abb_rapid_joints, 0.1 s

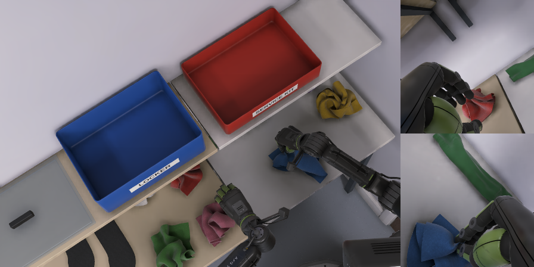R joints 26 17 -25 85 19 -65 10, 562 -157 33, 1 -1 -100, 97 24 1, 0, tips 14 38 124, 23 48 125, 5 49 125, -13 47 121, -28 49 109. L joints 49 41 -78 124 -8 -82 81, 491 111 172, 47 0 -88, -88 1 -47, 31, tips 15 -23 124, 21 -70 125, 4 -70 125, -13 -71 122, -28 -72 109. Torso joints 473. Base. Camera 51 321 1932, 36 -13 -92, -55 -83 -10
T_ROB_R: MoveAbsJ [25.9,16.7,-25.2,85.4,19.0,-65.5,9.6], vmax, fine, tool0;
T_ROB_R: g_MoveTo 0.0;
T_ROB_R: Set_thumb [14.0,37.8,124.5];
T_ROB_R: Set_index [23.1,48.1,125.0];
T_ROB_R: Set_middle [5.3,49.5,125.1];
T_ROB_R: Set_ring [-12.7,47.0,121.2];
T_ROB_R: Set_little [-27.9,49.2,109.1];
T_ROB_L: MoveAbsJ [49.1,40.7,-77.8,124.5,-7.8,-81.6,81.4], vmax, fine, tool0;
T_ROB_L: g_MoveTo 31.3;
T_ROB_L: Set_thumb [14.8,-23.4,124.5];
T_ROB_L: Set_index [21.0,-69.6,125.1];
T_ROB_L: Set_middle [3.8,-69.8,125.2];
T_ROB_L: Set_ring [-12.9,-70.9,122.0];
T_ROB_L: Set_little [-28.1,-72.4,109.3];
Set_torso [472.5];
Set_base [0.0,0.0,0.0];

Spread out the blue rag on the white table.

T_ROB_R: MoveAbsJ [25.9,16.7,-25.2,85.5,19.0,-65.5,9.7], vmax, fine, tool0;
T_ROB_R: Set_thumb [17.0,56.3,116.5];
T_ROB_R: Set_index [20.1,41.6,121.5];
T_ROB_R: Set_middle [4.3,48.5,123.1];
T_ROB_R: Set_ring [-12.6,52.5,122.2];
T_ROB_R: Set_little [-28.9,54.2,109.6];
T_ROB_L: g_MoveTo 31.4;
T_ROB_L: Set_thumb [14.9,-23.3,124.4];
T_ROB_L: Set_index [20.9,-69.4,125.1];
T_ROB_L: Set_middle [3.8,-69.9,125.2];
T_ROB_L: Set_little [-28.0,-72.6,109.3];
